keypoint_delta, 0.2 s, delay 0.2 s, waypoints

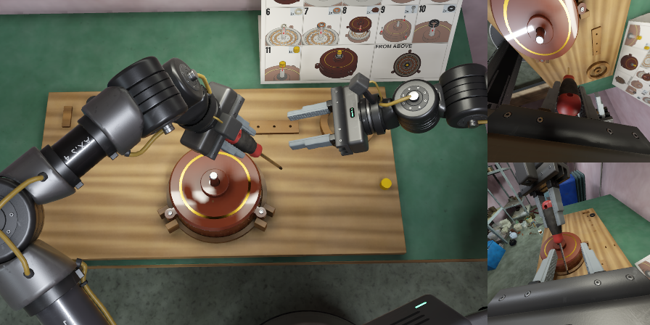R 92 869 406, -92 39 -2, -2 0 100, 46. L -4 855 378, 50 87 1, 44 -26 86, 33. Base. Camera 1088, 0 93 37, 100 0 0

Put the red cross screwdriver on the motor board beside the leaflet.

R466500487500501499500501499 L475517509502497476545473527 B500500500
